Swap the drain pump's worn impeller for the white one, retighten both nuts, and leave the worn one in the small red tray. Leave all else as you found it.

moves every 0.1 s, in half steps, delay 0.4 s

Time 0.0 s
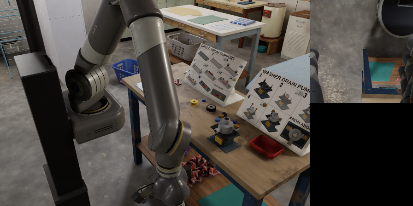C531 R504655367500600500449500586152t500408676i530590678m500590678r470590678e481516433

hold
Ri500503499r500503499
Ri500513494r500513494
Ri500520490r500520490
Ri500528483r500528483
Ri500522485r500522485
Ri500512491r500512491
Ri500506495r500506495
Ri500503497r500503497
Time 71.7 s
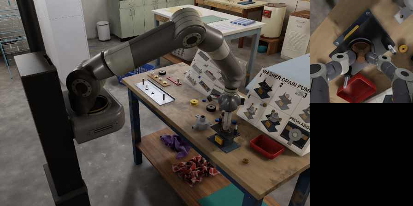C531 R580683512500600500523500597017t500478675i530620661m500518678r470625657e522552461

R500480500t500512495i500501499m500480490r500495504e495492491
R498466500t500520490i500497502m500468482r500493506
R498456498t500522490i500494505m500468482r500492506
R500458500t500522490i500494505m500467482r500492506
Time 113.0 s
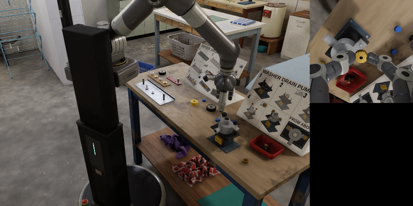C531 R576665525500600501532499595019t500477675i530594676m500519677r470595676e500532524

R500520500
R498514500
R498508500
R500506500
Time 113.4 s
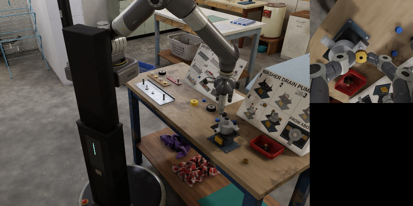C531 R576669525501600502531498595019t500477675i530594676m500519677r470595676e502535523

R500508500
R500512500
R500512500
R500510500
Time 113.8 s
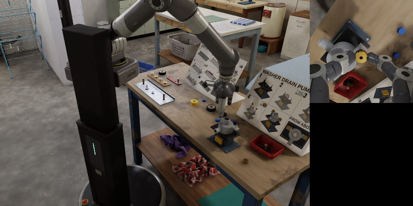C531 R576672525501600502532498595019t500477675i530594676m500519677r470595676e503537523

R500506502
hold
R498502500
hold
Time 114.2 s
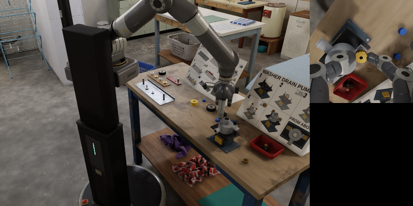C531 R576675525501600502532498595019t500478675i530594676m500519677r470595676e504538522

hold
R498502500500510500500t500514495m500479491e499502496
R498502502500528500500t500513495m500480492
R498502502500560500500
R500502502500588502500t500512496m500481493
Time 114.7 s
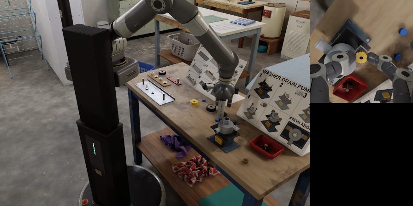C531 R576675525501600502532498595018t500478675i530594676m500519677r470595676e504538522

R500502502500600502500
R500502500498604502500
R500502500498604502500e517492537
R500502500500604502500m500482493
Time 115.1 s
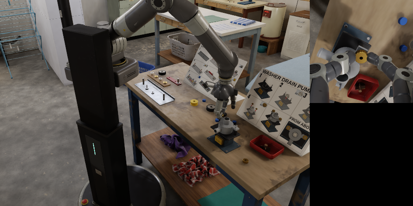C531 R576675525501600502568498574019t500478675i530594676m500519677r470595676e505537526

R500502500500604502500
R500502500500598502500
R500502502500560502500
R500502500500520500500
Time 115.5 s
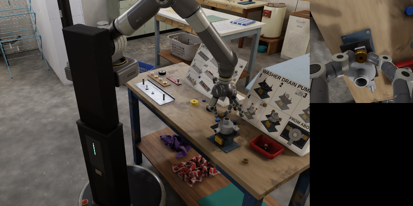C531 R576675525501600500600499504019t500477675i530594676m500519677r470595676e508534534

R500502500500504500500
hold
R500502502500498500500t500509497m500486495
R500502500500494500500t500503499m500495499
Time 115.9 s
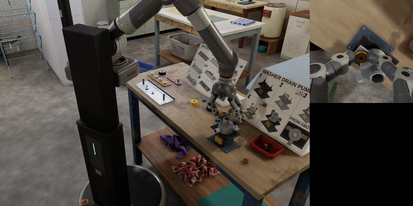C531 R576675525500600500591500458019t500477675i530594676m500519677r470595676e510534539

R498500502500484500500t500499500m500501500
R497498508500454500500t500498500m500502500
R496496514500424502500t500497500m500503500
R493494521500414502500t500497500
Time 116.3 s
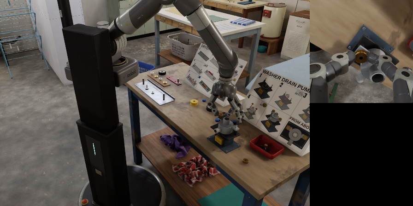C531 R576675525500600500591500460019t500477675i530594676m500520677r470595676e510534539

R488496525500420500500t500498500e485496478
R476498511500452500500i500506497m500501500r500506497e480492481
R465500493t500499500i500518491m500502500r500517491
R480500481502500500500i500520489r500520489
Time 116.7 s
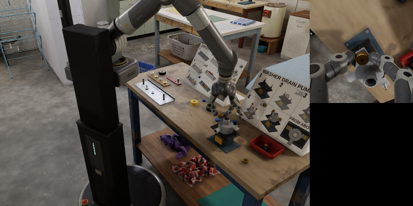C531 R575675528500600500600500508026t500474675i530594676m500524678r470595676e508533536

R504500474t500499500i500518488m500501500r500519488
R513500467i500511492
R510500461
R501502462m500492498
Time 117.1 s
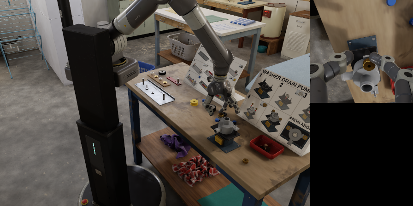C531 R570675528500600500596500529031t500473675i530609669m500527678r470609669e505532533

R502502470m500488498r500501499
R535500493m500486497
R567500515m500486497
R549502527i500501499m500495499r500502499
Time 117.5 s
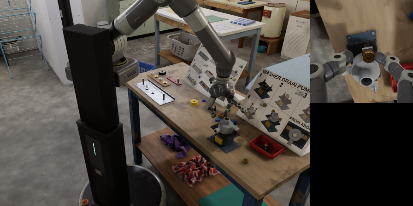C531 R573675522500600500596500529039t500473675i530620661m500535680r470619662e505534530

R507502525i500502498m500502501r500503498
R492500531500500498500m500504501
R494502540t500506500m500504501
R502502543t500508499
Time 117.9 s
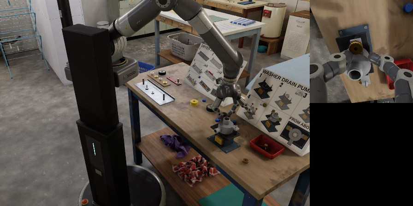C531 R581675522499600500596501529030t500468676i530620661m500521677r470620661e510538531

R499500536t500511498r500501499
R464500509t500513498
R432500482t500510498
R452498469t500501500i500501499r500502498
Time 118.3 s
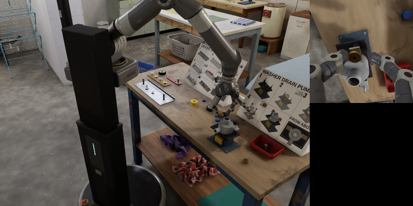C531 R579675529499600500596501529037t500465677i530622659m500525678r470622659e510536534

R492498469t500497500i500502499r500503497
R512502469
R511502463r500504496
R500500460t500498500m500493498
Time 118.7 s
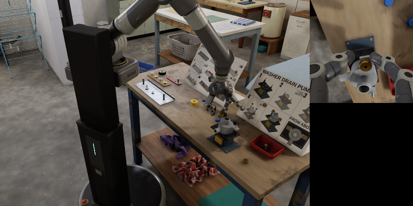C531 R570675528500600500596500529028t500476675i530622659m500527679r470622660e505532534

R500500468i500502498m500489497
R535502493m500486497
R566502517m500487497
R549500527m500496499r500505496e523520509
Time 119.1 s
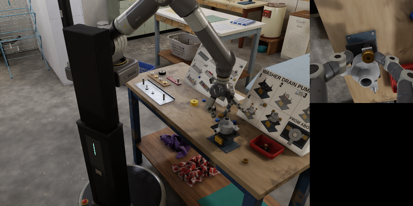C531 R573675522500600500596500529039t500472676i530622659m500535680r470621660e505534531

R507500525i500503497m500502501
R490498531t500505499m500504501r500503497
R494500540t500507499
R502502543t500509499r500499500
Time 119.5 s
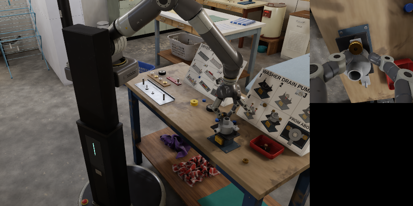C531 R582675523499600500596501529031t500467676i530622659m500522677r470622659e510538531

R499500536t500511498
R466498509t500512497
R432498482t500510497r500501500
R450498471t500502499r500500501
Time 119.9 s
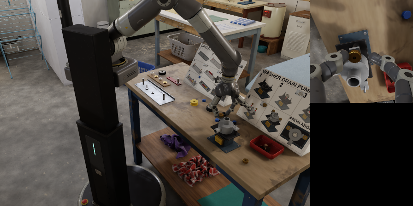C531 R579675529499600500596501529037t500465677i530622659m500525678r470624657e510537534

R492500471t500497501r500500501
R514502470m500498500
R511502461
R500500460m500493499r500501499
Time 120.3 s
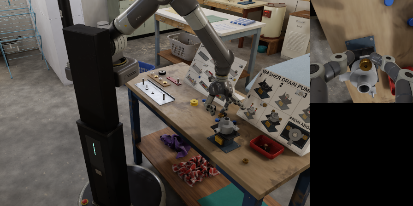C531 R570675528500600500596500529029t500476674i530622659m500528678r470625656e505532533

R500500468m500489498
R535502495t500499500m500486497r500502498
R566502519m500487497
R549500527m500496499
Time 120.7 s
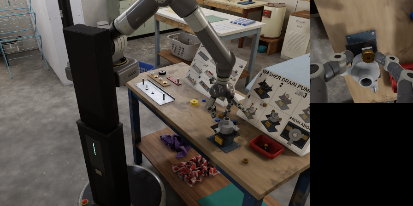C531 R573675522500600500596500529039t500473676i530622659m500535680r470623659e505534530

R509500525m500502500
R492500531t500505499m500504501r500503497
R492502539t500507499m500504501
R502500543t500508499
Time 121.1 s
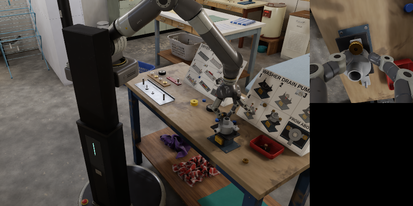C531 R581675523499600500596501529031t500467677i530622659m500522677r470623659e510538532

R501498536t500511498
R466498509t500512497e480480497
R432500482t500511497e462470483
R450500469t500502499
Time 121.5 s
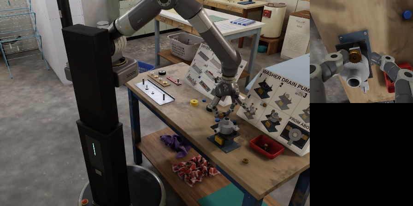C531 R579675529499600500596501529037t500465677i530622659m500525678r470622659e510536535

R492500473t500497501
R512502469m500497499
R511500461m500495499
R499500462m500493498
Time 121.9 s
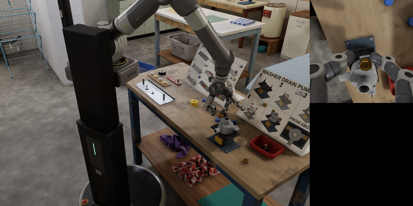C531 R570675528500600500596500529029t500476675i530622659m500529679r470622659e505532533

R500500470m500489497
R535502495t500499500m500486497
R566502517m500487497
R549500527m500496499
